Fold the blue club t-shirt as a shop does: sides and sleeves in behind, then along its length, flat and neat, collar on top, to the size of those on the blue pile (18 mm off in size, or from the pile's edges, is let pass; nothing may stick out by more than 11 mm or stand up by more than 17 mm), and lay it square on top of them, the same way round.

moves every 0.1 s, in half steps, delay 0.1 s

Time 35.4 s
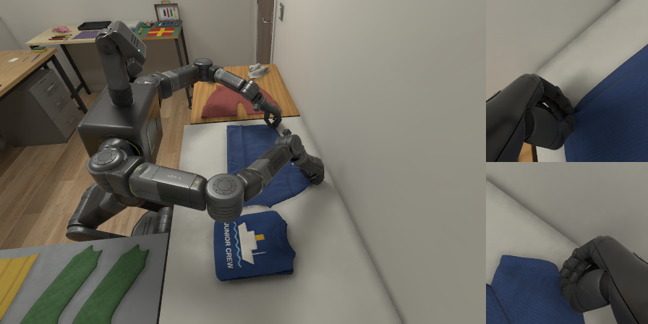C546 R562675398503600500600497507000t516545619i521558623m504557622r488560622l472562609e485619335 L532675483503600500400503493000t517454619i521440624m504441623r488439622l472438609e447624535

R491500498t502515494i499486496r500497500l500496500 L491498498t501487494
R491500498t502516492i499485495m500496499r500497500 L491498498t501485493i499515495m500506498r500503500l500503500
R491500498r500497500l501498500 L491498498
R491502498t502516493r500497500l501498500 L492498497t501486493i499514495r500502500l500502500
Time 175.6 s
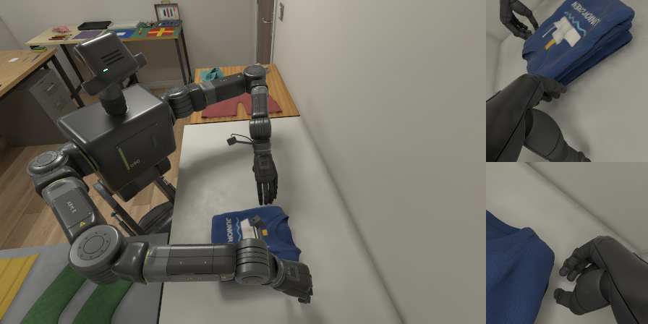C546 R527666299500600500600500501018t515530625i521563625m504563625r488564622l472566609e425616299 L511667378500600500487500599096t515512623i521394624m504394626r487393622l473398603e509612481

R497510500
L498498499
hold
hold
hold
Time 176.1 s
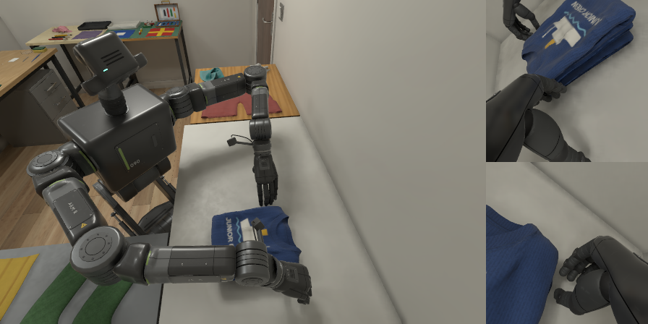C546 R527669299500600500600500501018t515530625i521563625m504563625r488564622l472566609e425617299 L511667378500600500487500599096t515512623i521394624m504394626r487393622l473397603e509612480

hold
hold
R497496500
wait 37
R496496502 L497498498
R496496505
L498498496
R496498505 L499498494
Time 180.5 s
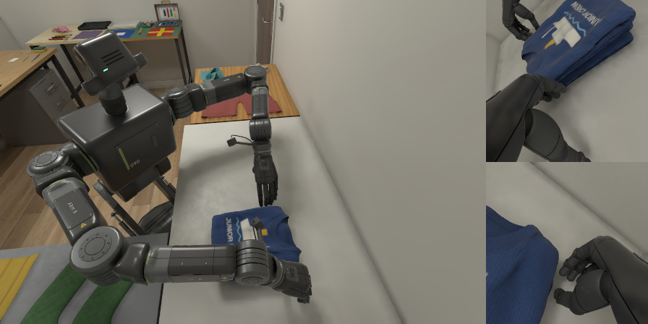C546 R527668300500600500600500501018t515530625i521563625m504563625r488564622l472566609e425617299 L511667377500600500487500599096t515512623i521394624m504394626r487393622l473397603e509612479

R495498506 L498496493
R495498506 L498496493
R495496506e502492501 L498496493
R497496508 L499498492
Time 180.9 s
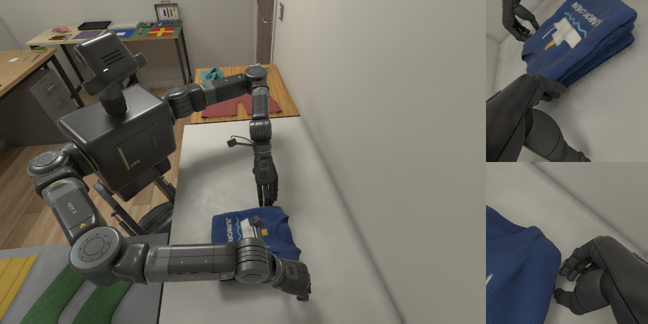C546 R527668301500600500600500501018t515530625i521563625m504563625r488564622l472566609e424617299 L511667376500600500487500599096t515512623i521394624m504394626r487393622l473397603e510612478

R497496508 L499498492
R497496508 L499498492
R497496508 L498496493
R495496506 L498496493
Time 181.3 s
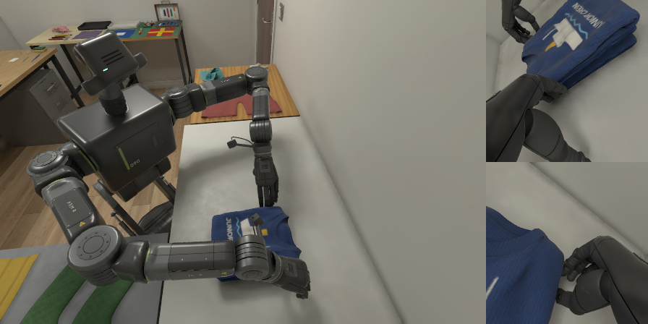C546 R527668302500600500600500501018t515530625i521563625m504563625r488564622l472566609e424616299 L512667375500600500487500599096t515512623i521394624m504394626r487393622l473397603e511612477

R495498506 L499498494
R496496505 L499498494
R498496506 L498498493
R498496506 L498496493
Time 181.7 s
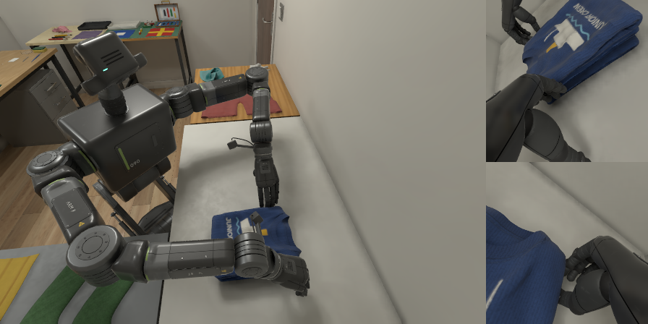C546 R526668303500600500600500501018t515530625i521564625m504563625r488564622l472566609e424616299 L512667374500600500487500599096t515512623i521394624m504394626r487393622l473397603e511612475

R495498506 L498496493
hold
R496498502
L498498499
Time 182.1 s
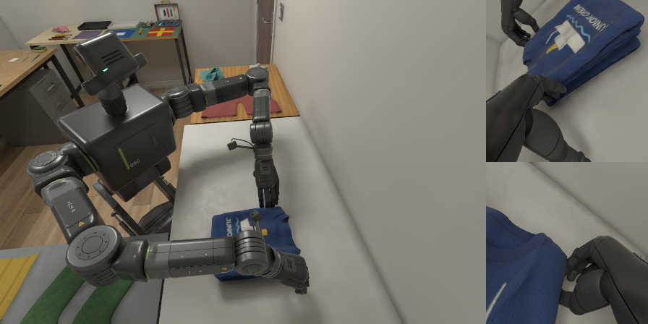C546 R526668304500600500600500501018t515530625i521564625m504563625r488564622l472566609e424615298 L512667372500600500487500599096t515512623i521394624m504394626r487393622l473397603e512612475

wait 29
R497496498 L498498503
R498498496
R498498493 L496498505
R499498494 L495498506
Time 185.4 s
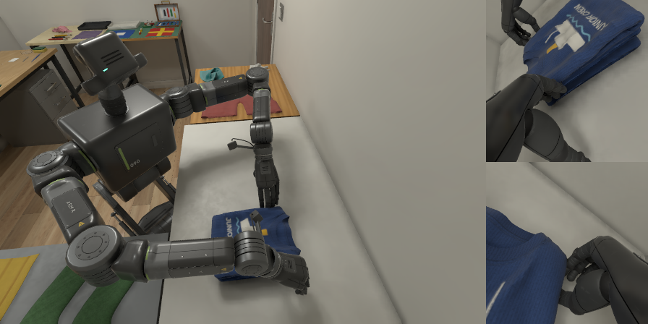C546 R526668304500600500600500501018t515530625i521564625m504563625r488564622l472566609e424615298 L512667373500600500487500599096t515512623i521394624m504394626r487393622l473397603e511612475

R498498493 L496498509
R499498492 L496498509
R497498490 L496498509
R498498489 L496498509
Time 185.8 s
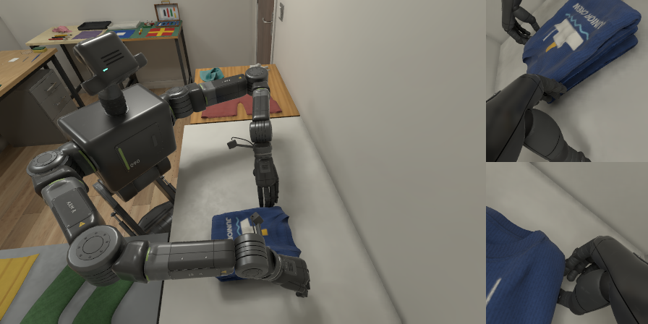C546 R527668302500600500600500501018t515530625i521564625m504563625r488564622l472566609e424616299 L512667374500600500487500599096t515512623i521394624m504394626r487393622l473397603e511612476

R499498492 L496498509
R499498492 L497498508
R498498493 L497498508
R498500493 L497498508
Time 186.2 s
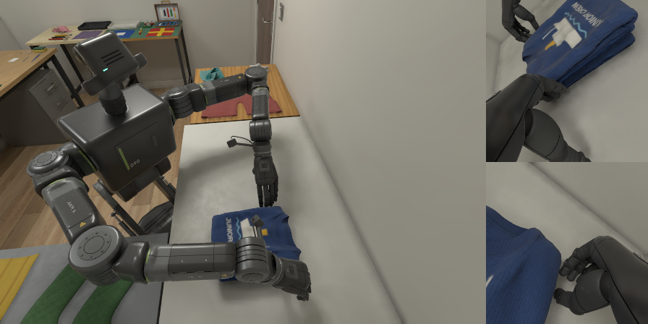C546 R527668301500600500600500501018t515530625i521564625m504563625r488564622l472566609e424616299 L511667376500600500487500599096t515512623i521394624m504394626r487393622l473397603e510612478

R498498493 L495498506
R499498494 L496498505
R498498496
hold
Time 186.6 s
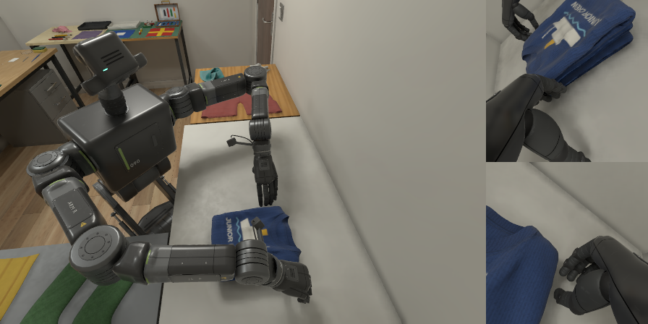C546 R527668299500600500600500501018t515530625i521564625m504563625r488564622l472566609e425617299 L511667378500600500487500599096t515512623i521394624m504394626r487393622l473397603e509612480

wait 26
R496496502
R496496505 L498496496
R496496505 L499496494
R496498505 L499496492
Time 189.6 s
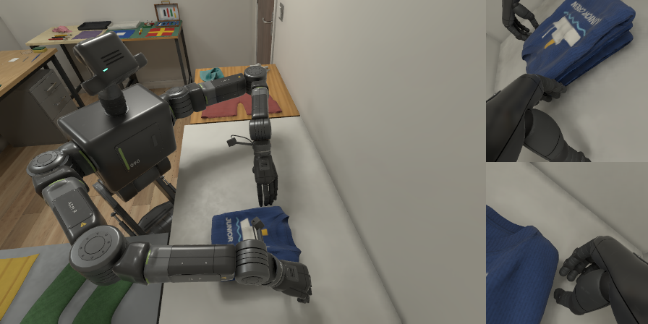C546 R527668300500600500600500501018t515530625i521564625m504563625r488564622l472566609e425617299 L511667377500600500487500599096t515512623i521394624m504394626r487393622l473397603e509612479

R497498508 L498498493
R496496509 L499498492
R496496509 L499498492
R496496509 L500496490
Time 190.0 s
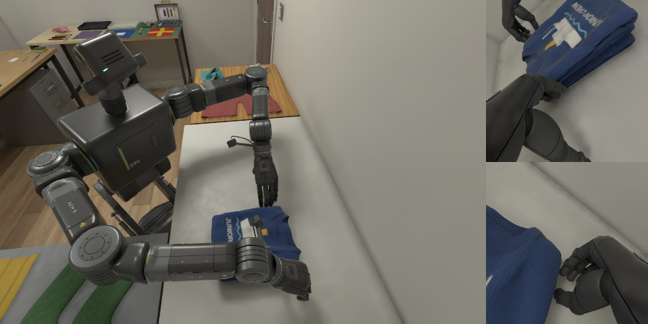C546 R527668301500600500600500501018t515530625i521564625m504563625r488564622l472566609e424617299 L511667376500600500487500599096t515512623i521394624m504394626r487393622l473397603e510612478

R496496509 L497496490
R496496509 L497496490
R497496508 L499496492
R497496508 L500498490
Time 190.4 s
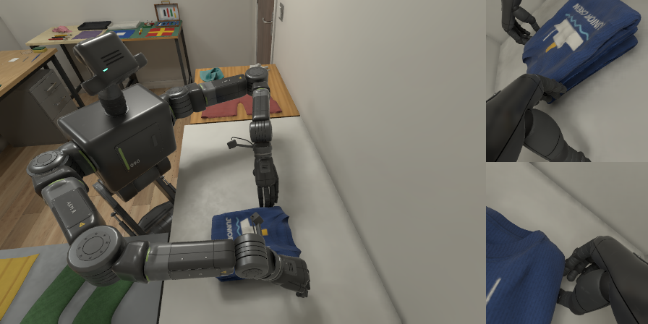C546 R526668303500600500600500501018t515530625i521564625m504563625r488564622l472566609e424616299 L512667374500600500487500599096t515512623i521394624m504394626r487393622l473397603e511612476

R496496509 L499498492
R496496509 L497498490
R495496506 L499496492
R495496506 L499496492
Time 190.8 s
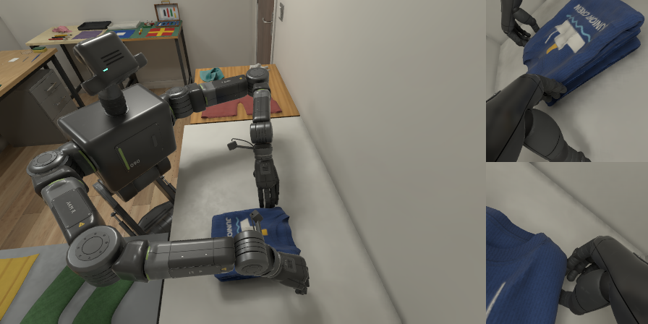C546 R526668304500600500600500501018t515530625i521564625m504563625r488564622l472566609e424616298 L512667372500600500487500599096t515512623i521394624m504394626r487393622l473397603e512612475

R495496506 L499496494
R496496505 L498498496
hold
L497498498
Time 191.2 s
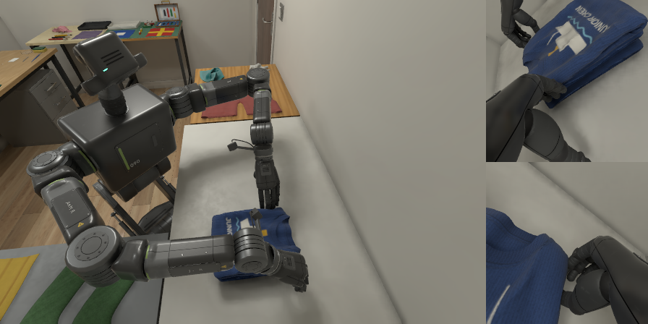C546 R526668306500600500600500501018t515530625i521564625m504563625r488564622l472566609e424616298 L512667371500600500487500599096t515512623i521394624m504394626r487393622l473397603e512612473

hold
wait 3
L496498502
R497498498 L498498503
R499498494 L498498506
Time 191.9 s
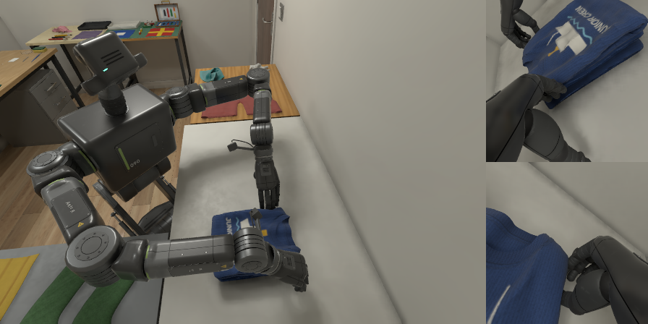C546 R526668306500600500600500501018t515530625i521564625m504563625r488564622l472566609e424616298 L512667371500600500487500599096t515512623i521394624m504394626r487393622l473397603e512612473

R499498492 L497498508
R498498493 L497498508
R498498493 L497498508
R499498492 L497498508
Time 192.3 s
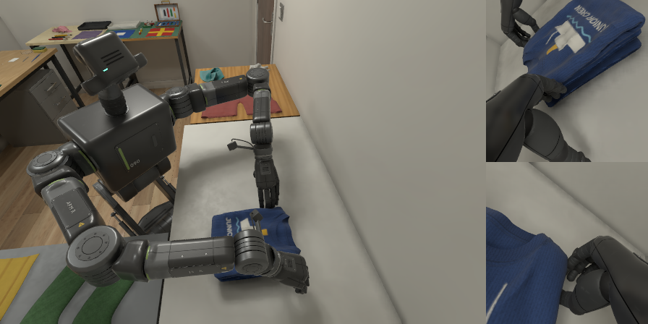C546 R526668304500600500600500501018t515530625i521564625m504563625r488564622l472566609e424616298 L512667372500600500487500599096t515512623i521394624m504394626r487393622l473397603e511612475

R499500492 L496498509
R499500492 L496498509
R499500492 L496498509
R499498492 L496498509
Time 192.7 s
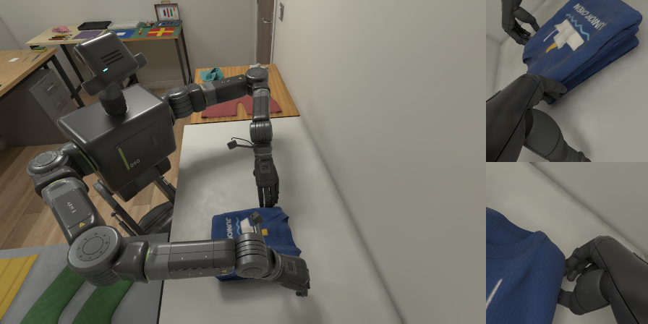C546 R527668303500600500600500501018t515530625i521564625m504563625r488564622l472566609e424616299 L512667374500600500487500599096t515512623i521394624m504394626r487393622l473397603e511612476

R497498490 L496498509
R497498490 L496498509
R497498490 L497498508
R498500493 L497498508
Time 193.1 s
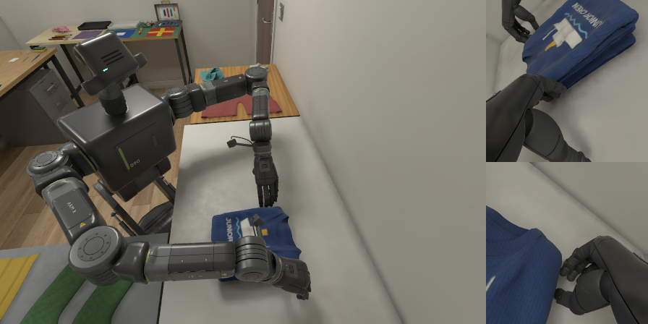C546 R527668301500600500600500501018t515530625i521564625m504563625r488564622l472566609e424617299 L511667376500600500487500599096t515512623i521394624m504394626r487393622l473397603e510613478

R499498494 L497498508
R499498494
L496498505
R497498498
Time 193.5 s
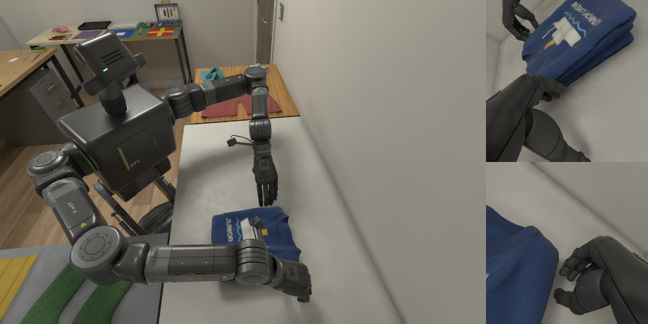C546 R527668300500600500600500501018t515530625i521564625m504563625r488564622l472566609e425617299 L511667377500600500487500599096t515512623i521394624m504394626r487393622l473397603e510613479

hold
hold
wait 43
R497490498t500499500i500501500m500502500r500501500l501501500 L497492500
R495482496t500498500i500502500m500503500r500502500l501502500 L497486500
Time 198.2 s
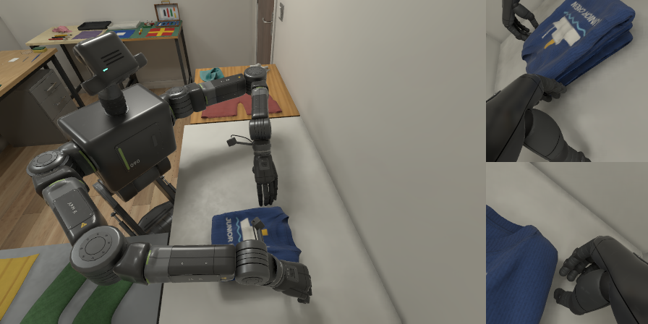C546 R527668299500600500600500501018t515530625i521564625m504563625r488564622l472566609e425617299 L511667378500600500487500599096t515512623i521394624m504394626r487393622l473397603e509613480

R495474494t500492500i500508500m500508500r500508500l500507500 L499480502
R494472495500498500500t500498500i500502500m500502500r500502500l500502500 L499478502
R491470496t500494500i500505500m500505500r500505500l500505500e495480496 L500476500
R486466495t500498500i500501500m500501500r500501500l500502500 L502474501e500486497
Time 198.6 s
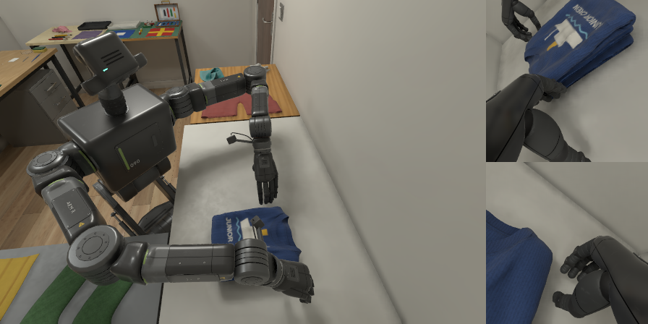C546 R527665299500600500600500501029t515525625i521569625m504569625r488570622l472571609e424616299 L511665378500600500487500599096t515512623i521394624m504394626r487393622l473397603e509612480

R481464496t500493500i500507500m500507500r500507500l500507500 L503472500
R475462497500498500500t500499500i500502500m500501500r500501500l500501500 L505468496
R470462497t500494500i500506500m500506500r500506500l500505500 L508468493
R466462499t500498500i500501500m500501500r500501500l500501500 L513468490500498500500
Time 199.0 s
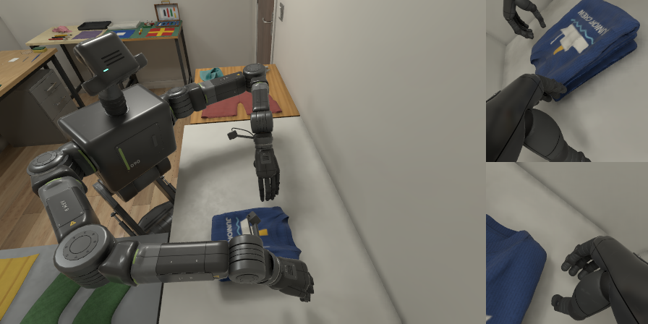C546 R524658298500600500600500502038t515521625i521573625m504574625r488574622l472576609e421611296 L512660378500600500487500599096t515512623i521394624m504394626r487393622l473397603e509610480

R462464501t500493500i500506500m500506500r500507500l500507500 L517468487
R455466504500498500500t500498500i500501500m500501500r500501500l500502500 L518470486
R451468506t500494500i500506500m500506500r500506500l500505500 L520472483
R447470508t500499500i500502500m500501500r500501500l500501500 L523472479
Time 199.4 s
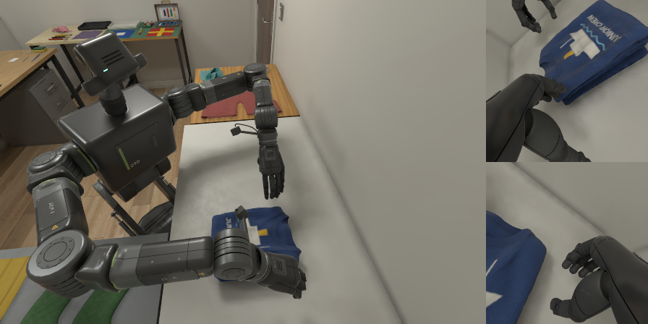C546 R517652298500600500600500503047t515515625i521578625m504578625r488579622l472581609e415608291 L516654376499600500486500599096t515512623i521394624m504394626r487393622l473397603e510608478

R446474510502498501500t500494500i500506500m500506500r500506500l500505500 L523474475
R444474511t500498500i500502500m500502500r500502500l500502500e455484477 L525478473
R440476513500496500500t500493500i500506500m500507500r500507500l500506499e452482477 L526482472
R439480515t500498500i500502500m500502500r500502500l500502500e449486478 L528482469500498497500
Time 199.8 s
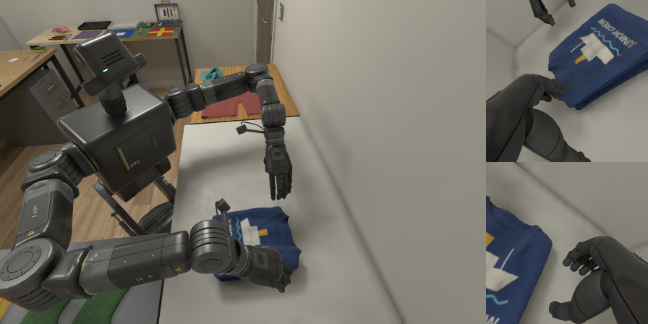C546 R506646300500600500600500504057t515511625i521583625m504583625r488583622l472585609e403603285 L521649370499600500486500599096t515512623i521394624m504394626r487393622l473397603e512606471

R438482516t500493500i500507500m500507500r500507500l500506499e453490480 L528484466
R437486518502498501500t500489500i500511500m500510500r500510500l500509497e451492481 L528486466
R436488520t500485500i500515500m500515500r500515500l500512495 L528490466500500500500
R435490521502498501500t500485498i500514499m500515500r500515500l500511495 L527494463
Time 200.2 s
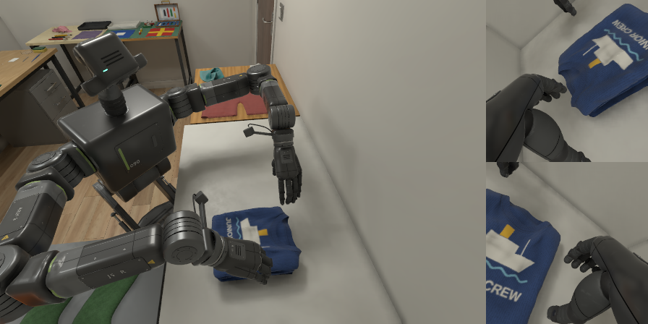C546 R495643303500600500600500505073t515503625i521591626m504591626r487592622l472593608e395602282 L527647365500600500486500599096t515512623i521394624m504394626r487393622l473397603e514605466

R436494522500498500500i500508498 L526498462500498500500
R436494522500496500500 L526500462
R437498525 L525502463e505496459
R438500526 L525504463
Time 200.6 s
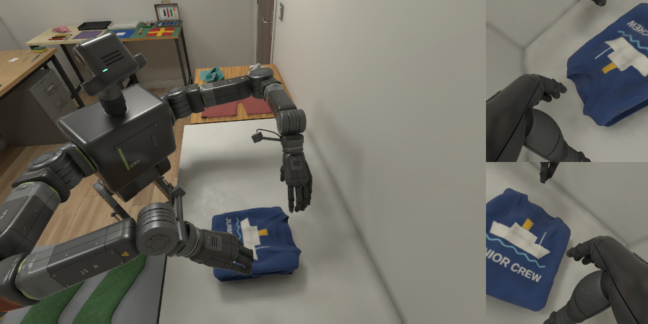C546 R483642307500600500600500507096t515489623i521602625m504606626r487606622l472602603e385602278 L532646357500600500485500599096t515512623i521394624m504394626r487393622l473397603e515605458

R440504528500498500500l500502499 L523506462
R441508526e459500495 L520510463
R444510526502498501500e461500496 L519512464
R445512527502498501500e462500497 L518516466
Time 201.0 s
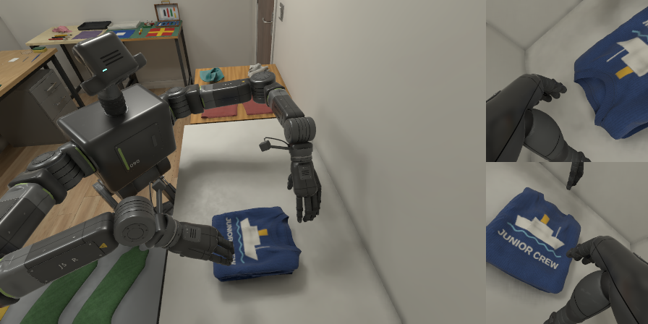C546 R472643312501600500600499508096t515488623i521602626m504606626r487607622l472604603e376602277 L537648350500600500485500599096t515512623i521394624m504394626r487393622l473397603e516605449

R449516529 L514518468500498500500
R451520529500496500500 L513522470
R455522527 L510524473
R459524525 L508526476
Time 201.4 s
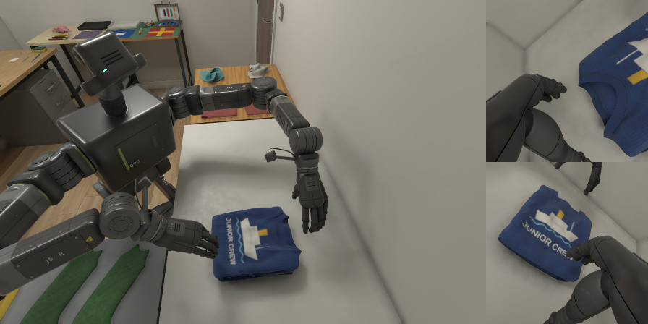C546 R460647318500600500599500510096t515488623i521602626m504606626r487607622l472604602e367603276 L541653342499600500484499599096t515512623i521394624m504394626r487393622l473397603e517608440

R465528524 L505526479
R469532522499498502500 L505528484
R476534519 L502528487498498499500
R481534516500498500500 L500526490
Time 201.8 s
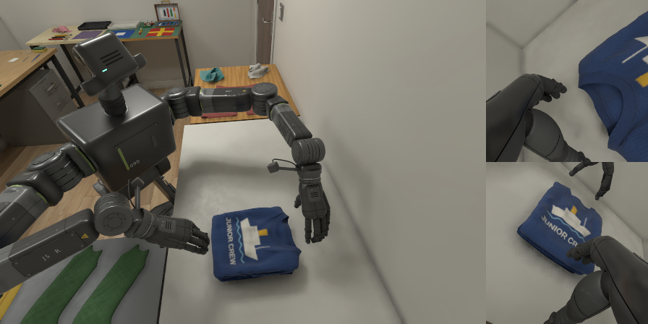C546 R455653322500600500599500511096t515488623i521602626m504606626r487607622l472604602e364606276 L542658339500600500484500599096t515512623i521394624m504394626r488393622l473397603e517610437

R486534515 L498524493
R492532511 L496522495e500504490
R496530509500498500500 L497520498
R498526506 L498518499
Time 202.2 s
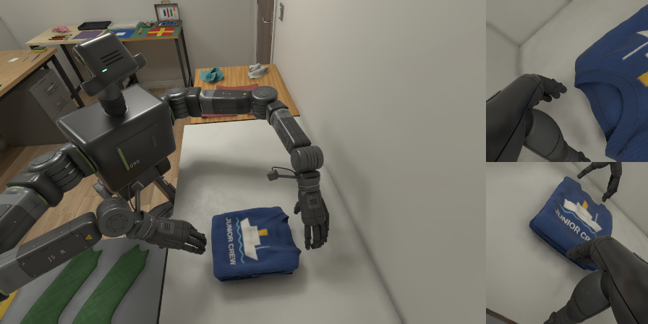C546 R452659324500600500599500512096t515488623i521602626m504606626r487607622l472604602e363609275 L542663337500600500483500599096t515512623i521394624m504394626r487393622l473397603e517612435

R499522504 L497516500
R500518503 L497512500
R500510503 L496506502
hold
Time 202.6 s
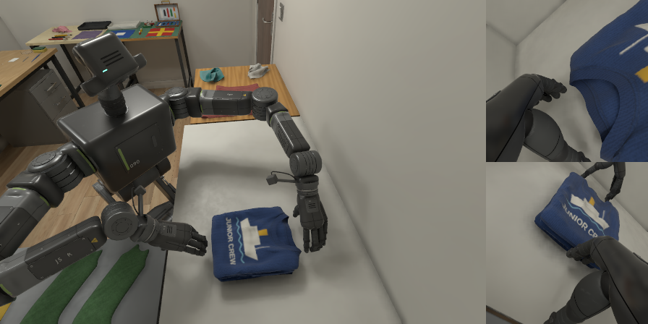C546 R452664325500600500599500513096t515488623i521602626m504606626r487607622l472604602e364611275 L542667336500600500483500599096t515512623i521394624m504394626r487393622l473397603e517613435

hold
L499498502
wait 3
R502498501
hold
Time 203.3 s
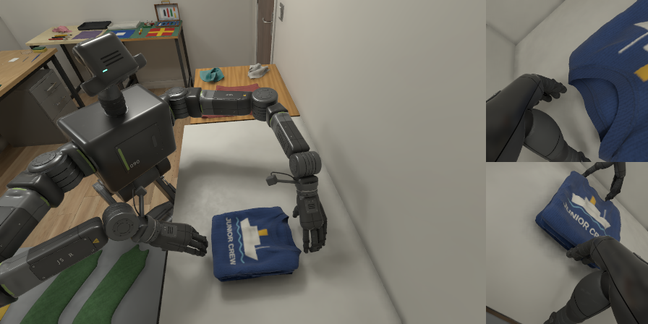C546 R452665325500600500599500513096t515488623i521602626m504606626r487607622l472604602e364612275 L542667336500600500483500599096t515512623i521394624m504394626r488393622l473397603e517613435

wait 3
L500496503
hold
hold
L499498502
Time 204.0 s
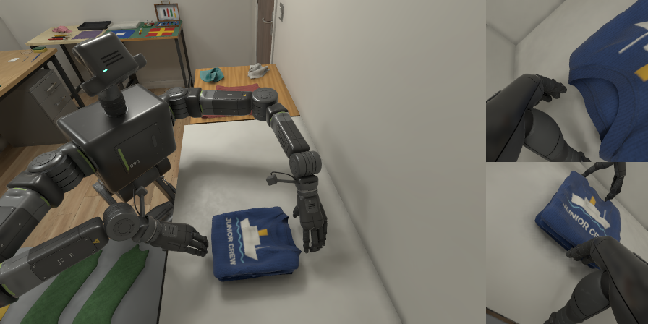C546 R452665325500600500599500513096t515488623i521602626m504606626r487607622l472604602e365612275 L542667336500600500483500599096t515512623i521394624m504394626r487393622l473397603e517613435

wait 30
R500498503 L497498500
L494498501
R502498501
R502498501 L494498501
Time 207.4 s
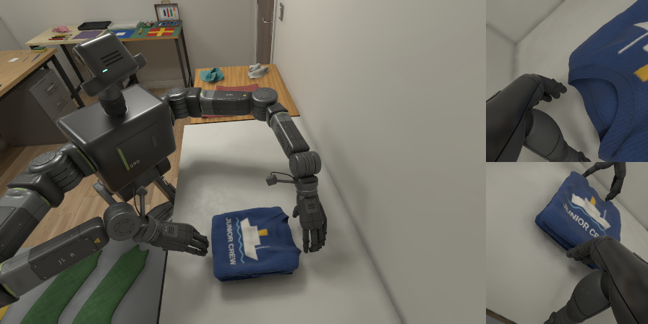C546 R452665325500600500599500513096t515488623i521602626m504606626r487607622l472604602e365612275 L541667336500600500483500599096t515512623i521394624m504394626r488393622l473397603e517613435

R503498502 L493496500
R503498502 L492496501
R503498502 L492498501
R503498502 L492498501
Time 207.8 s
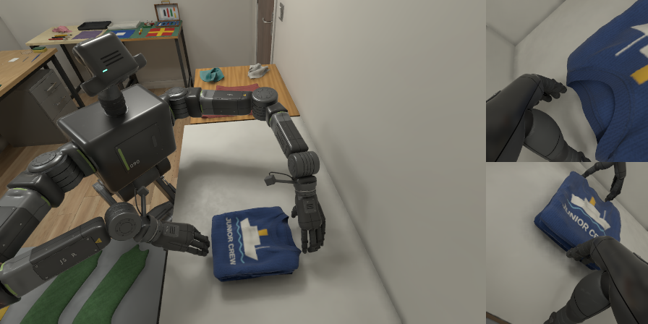C546 R453665325500600500599500513096t515488623i521602626m504606626r487607622l472604602e366612275 L540667336500600500483500599096t515512623i521394624m504394626r487393622l473397603e517613435

R505498504e506492499 L493498500
R505498504 L493498500
R506498502 L492498501
L489498502
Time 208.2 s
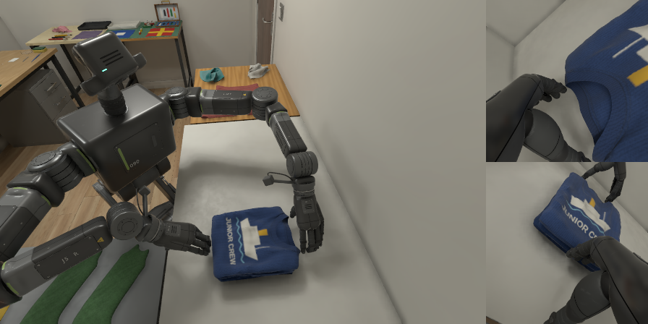C546 R455665326500600500599500513096t515488623i521602626m504606626r487607622l472604602e367611275 L539667336500600500483500599096t515512623i521394624m504394626r488393622l473397603e517613435

R504500501 L490498500
R503498502 L493498500
R503498502 L492498501
R503498502 L492498501
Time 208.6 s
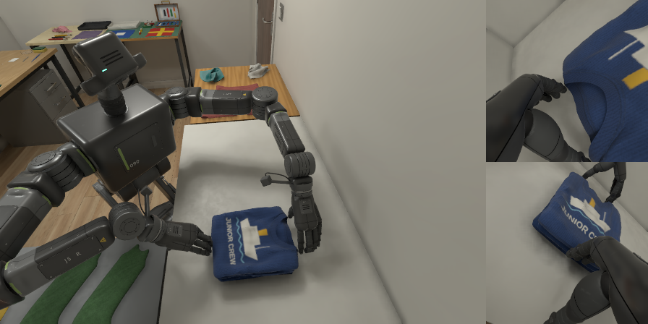C546 R455665326500600500599500513096t515488623i521602626m504606626r487607622l472604602e368611275 L538667336500600500483500599096t515512623i521394624m504394626r487393622l473397603e517613436

R503498502 L492496501
R503498502 L493498500
R503498502 L493498500
L493498500
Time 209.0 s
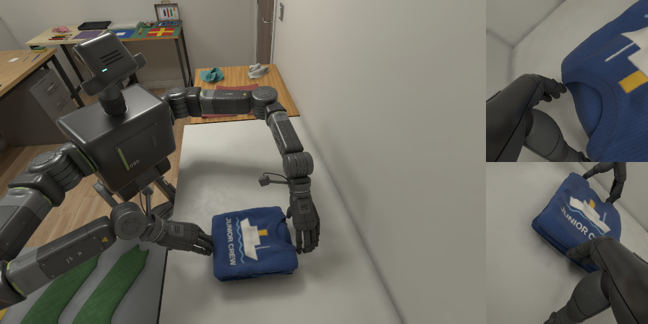C546 R456665326500600500599500513096t515488623i521602626m504606626r487607622l472604602e369611275 L536667336500600500483500599096t515512623i521394624m504394626r487393622l473397603e517612436

R502498501
R502498501 L494496501
L496498502
hold
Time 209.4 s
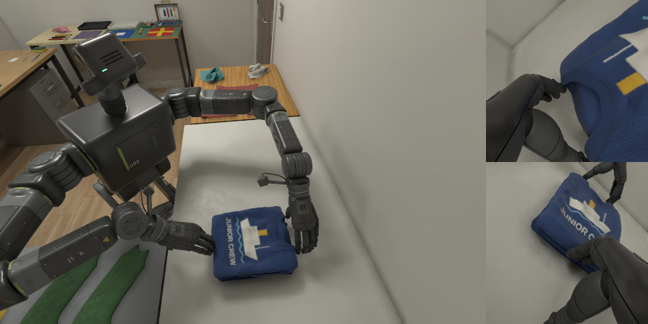C546 R457665326500600500599500513096t515488623i521602626m504606626r487607622l472604602e370611275 L535667335500600500483500599096t515512623i521394624m504394626r488393622l473397603e517612436

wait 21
R497498500
R494498501
R492498501
R492498501
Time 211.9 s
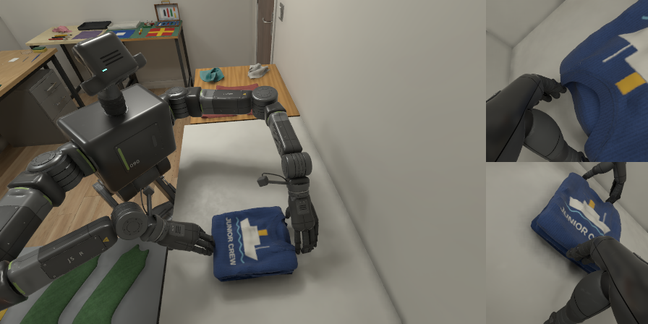C546 R456665326500600500599500513096t515488623i521602626m504606626r487607622l472604602e369611275 L535667335500600500483500599096t515512623i521394624m504394626r487393622l473397603e517612436

R492498501
R492498501
R492498501 L500498503
R490498500 L503496502
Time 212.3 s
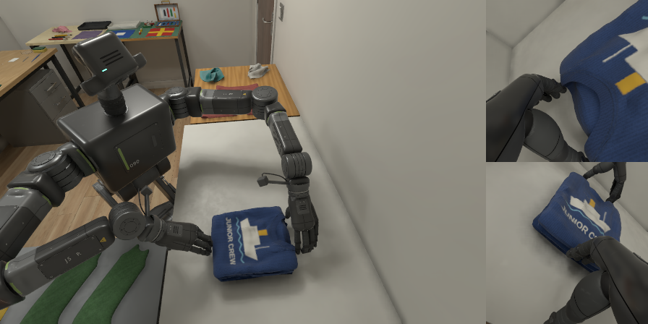C546 R455665326500600500599500513096t515488623i521602626m504606626r487607622l472604602e368611275 L535667335500600500483500599096t515512623i521394624m504394626r487393622l473397603e517612436

R490498500 L505496504
R490498500 L506498502
R492496501 L506498502
R493496500 L509498502
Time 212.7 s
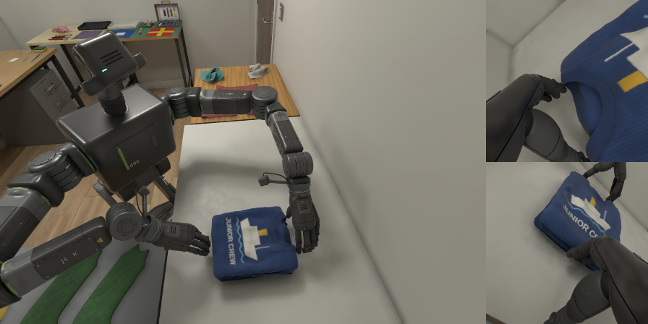C546 R454665325500600500599500513096t515488623i521602626m504606626r487607622l472604602e366611275 L536667336500600500483500599096t515512623i521394624m504394626r488393622l473397603e517613436

R493498500 L508498503
R493498500 L508498503
L508496503
L510496503
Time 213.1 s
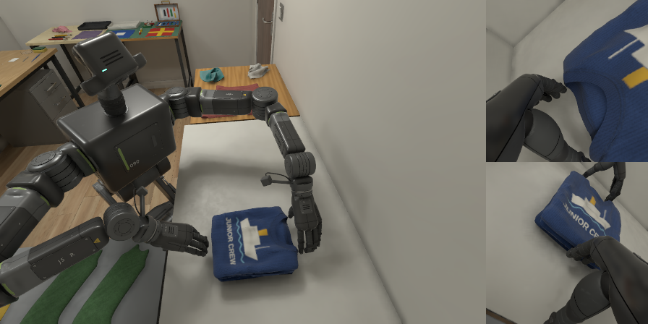C546 R452665325500600500599500513096t515488623i521602626m504606626r487607622l472604602e365611275 L538667336500600500483500599096t515512623i521394624m504394626r487393622l473397603e517613436

L509498502
L508498503
L506498502
L508496503
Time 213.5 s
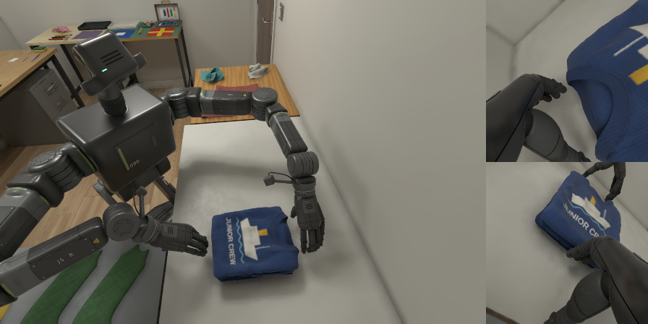C546 R452665325500600500599500513096t515488623i521602626m504606626r487607622l472604602e364611275 L540667336500600500483500599096t515512623i521394624m504394626r488393622l473397603e517614435

L506498502
L503498502
L502498501
hold
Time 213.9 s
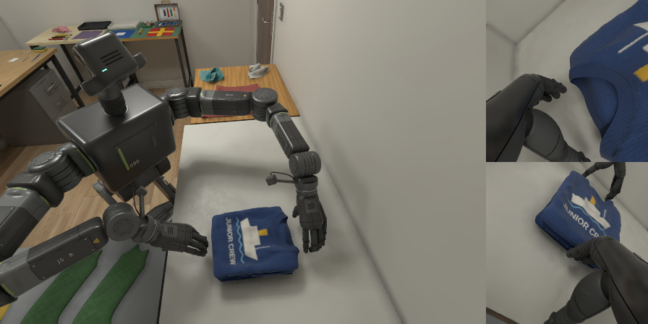C546 R452665325500600500599500513096t515488623i521602626m504606626r487607622l472604602e364611275 L541667336500600500483500599096t515512623i521394624m504394626r487393622l473397603e517614435

hold
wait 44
R499492502 L499490502
R499486502 L499480504498502499500
R497478500 L501470506496502499500
